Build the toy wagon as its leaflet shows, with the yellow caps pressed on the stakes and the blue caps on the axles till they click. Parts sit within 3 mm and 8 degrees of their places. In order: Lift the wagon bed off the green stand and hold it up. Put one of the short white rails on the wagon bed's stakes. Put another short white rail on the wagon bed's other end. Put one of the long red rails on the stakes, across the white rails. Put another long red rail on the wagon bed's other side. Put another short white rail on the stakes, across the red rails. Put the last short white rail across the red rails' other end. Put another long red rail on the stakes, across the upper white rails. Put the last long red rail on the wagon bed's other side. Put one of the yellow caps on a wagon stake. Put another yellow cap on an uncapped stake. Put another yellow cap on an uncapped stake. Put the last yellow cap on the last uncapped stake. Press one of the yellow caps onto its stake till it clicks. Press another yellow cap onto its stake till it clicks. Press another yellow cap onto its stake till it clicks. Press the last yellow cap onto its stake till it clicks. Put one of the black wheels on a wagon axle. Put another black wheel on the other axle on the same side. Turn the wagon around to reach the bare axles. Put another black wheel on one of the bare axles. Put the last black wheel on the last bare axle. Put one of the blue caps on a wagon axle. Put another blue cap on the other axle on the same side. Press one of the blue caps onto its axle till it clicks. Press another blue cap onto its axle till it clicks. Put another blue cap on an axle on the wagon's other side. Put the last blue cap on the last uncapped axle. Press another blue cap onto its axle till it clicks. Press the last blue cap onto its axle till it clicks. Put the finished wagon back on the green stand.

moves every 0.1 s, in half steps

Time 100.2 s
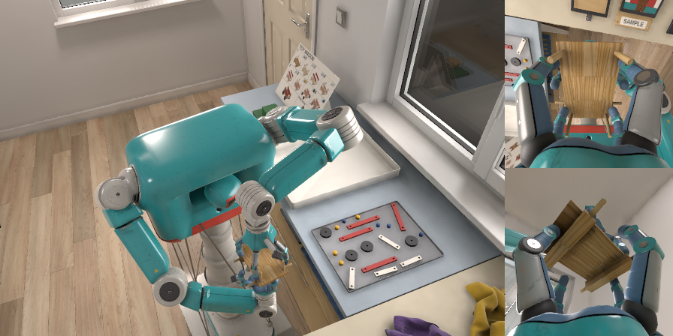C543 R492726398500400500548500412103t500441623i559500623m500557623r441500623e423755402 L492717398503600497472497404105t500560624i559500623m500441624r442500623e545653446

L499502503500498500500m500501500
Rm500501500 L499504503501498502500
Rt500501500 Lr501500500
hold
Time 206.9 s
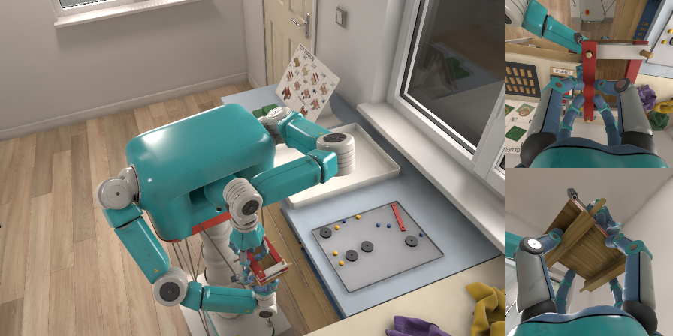C543 R492726398500400500548499412093t500447623i539500623m500553623r459500624e423755402 L484711395500600499528501596022t500518622i518500622m500482622r482500622e542666438

Ri451505469r550506470 L500500500t500501500i501500500m500499500r499500500
Ri451505469m500445479r550506470 Lt500502500i502500500m500498500r498500500
Ri451505469r550506470 L499494503t500503500i503500500m500497500r497500500
Ri451505469r550506470 L499472503t500504500i504500500m500496500r496500500
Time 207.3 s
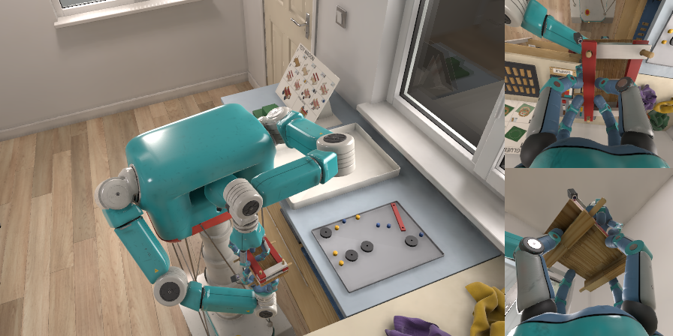C543 R492726398500400500548500412093t500447623i539500623m500553623r459500624e423755402 L484711395500600499528501596028t500521622i520500622m500479622r480500622e542666438

Ri451505469m500446479r550506470 L501448504500498500500t500506500i506500500m500494500r494500500
Ri451505469r550506470 L527442523500486500500
Ri451505469r550506470 L564452546500468500500m500496501r496500501
Ri451505469m500445479r550506470 L593470563500456500500t500501501e586478565
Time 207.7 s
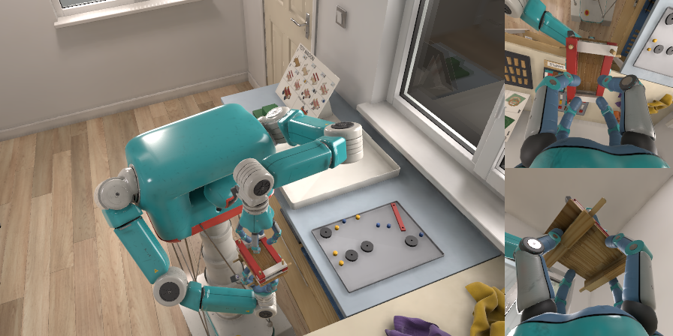C543 R492726398500400500548499412093t500447623i539500623m500553623r459500624e423755402 L493700402500600499513501599039t500526622i525500623m500474623r474500623e548661443

Ri451505469r550506470 L604488573500450500500i501500501
Ri451505469r550506470 L605498574500448500500
Ri451505469m500446479r550506470 L605502572501446502500
Ri451505469r550506470 L609512567501444502500e577506598
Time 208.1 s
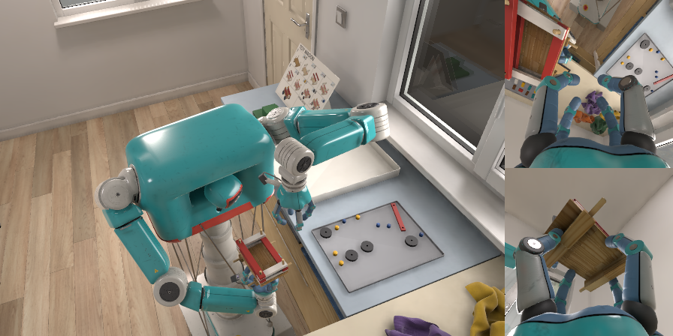C543 R492726398500400500548499412093t500447623i539500623m500553623r459500624e423755402 L517701417500600498473502596039t500526623i526500623m500473623r474500623e568660462

Ri451505469r550506470 L611522563502444499500t500501500e570510605
Ri451505469m500445479r550506470 L611532558502444499500e561522603
Ri451505469r550506470 L609540552500442500500e551526603
Ri451505469r550506470 L606548552500442500500e541524605
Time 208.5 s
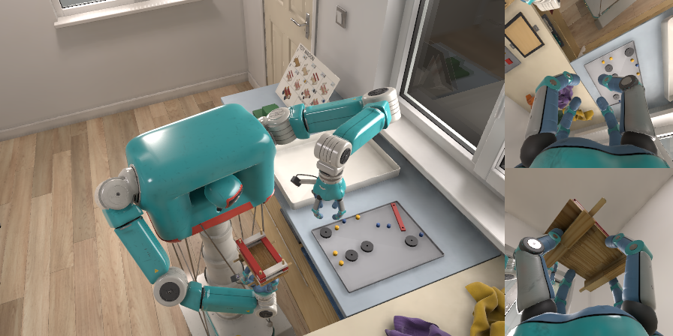C543 R492725398500400500548499412093t500447623i539500623m500553623r459500624e423755402 L541709429500600499435501576040t500527623i526500623m500473623r474500623e582664485

Ri451505469m500446479r550506470 L605550557500444500500e530524607
Ri451505469r550506470 L600552563500446500500e520524607
Ri451505469r550506470 L596554566500448500500e511522603
Ri451505469m500445479r550506470 L591556569500448500500e502518600
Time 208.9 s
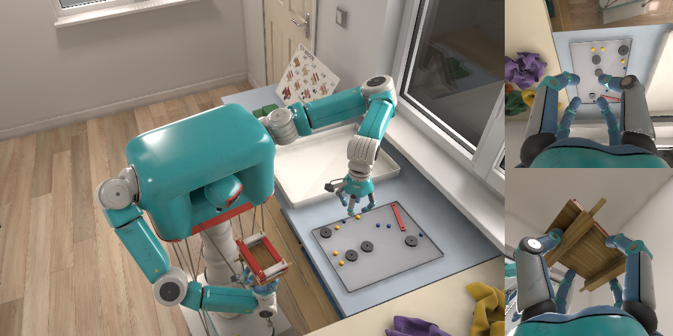C543 R492725398500400500548499412093t500447623i539500623m500553623r459500624e423755402 L563721442500600499410501544040t500527623i526500623m500473623r474500623e587669508

Ri451505469r550506470 L588558571500448500500
Ri451505469r550506470 L583562574500450500500
Ri451505469m500446479r550506470 L580566577500450500500
Ri451505469r550506470 L576568579502450499500
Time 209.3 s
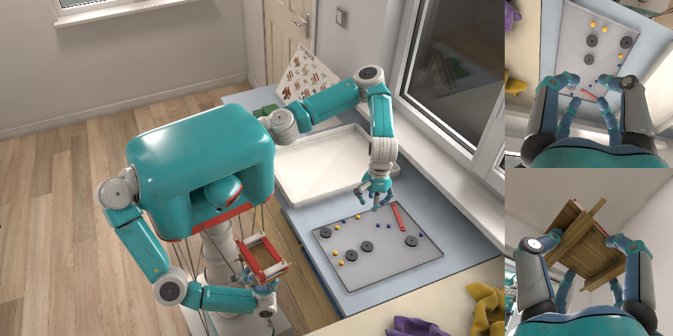C543 R492726398500400500548499412093t500447623i539500623m500553623r459500624e423755402 L581736458500600500400500507040t500527623i526500623m500473623r474500623e584672528

Ri451505469r550506470 L572570579500448500500
Ri451505469m500445479r550506470 L570574576500450500500
Ri451505469r550506470 L571576575500450500500
Ri451505469r550506470 L574578571500450500500
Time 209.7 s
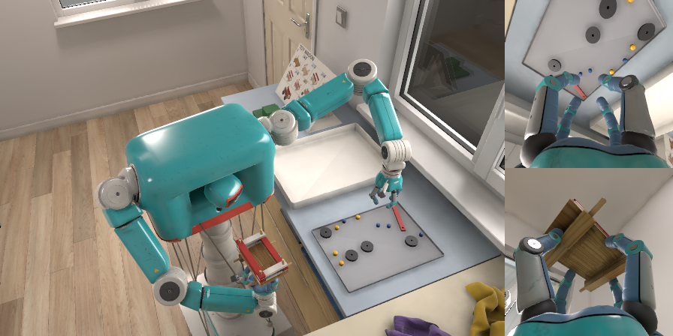C543 R492726398500400500548499412093t500447623i539500623m500553623r459500624e423755402 L597753474499600500405499469040t500527623i526500623m500473623r474500623e580672539

Ri451505469m500446479r550506470 L575580566499452498500
Ri451505469r550506470 L575580563501454497500
Ri451505469r550506470 L576582560500454500500
Ri451505469m500445479r550506470 L569586553500456500500
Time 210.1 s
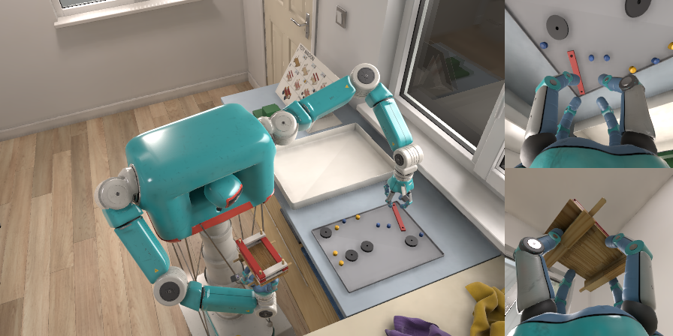C543 R492725398500400500548499412093t500447623i539500623m500553623r459500624e423755402 L613771487499600500422499438040t500527623i526500623m500473623r474500623e581675538

Ri451505469r550506470 L559592545500462500500
Ri451505469r550506470 L539582529499476498500
Ri451505469m500446479r550506470 L516562513e516526470
Ri451505469r550506470 L503536505e510516479
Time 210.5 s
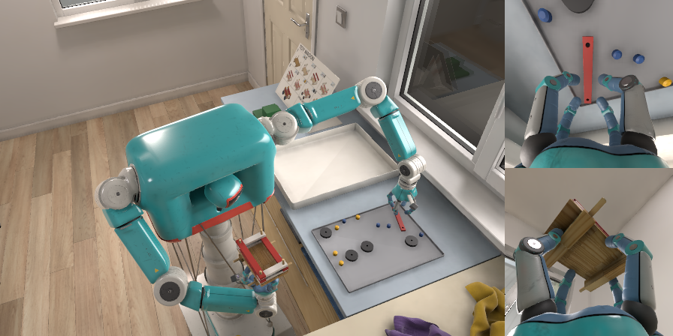C543 R492726398500400500548500412093t500447623i539500623m500553623r459500624e423755402 L620788492500600500432500427040t500527623i526500623m500473623r474500623e586683532

Ri451505469r550506470
Ri451505469m500445479r550506470
Ri451505469r550506470
Ri451505469r550506470
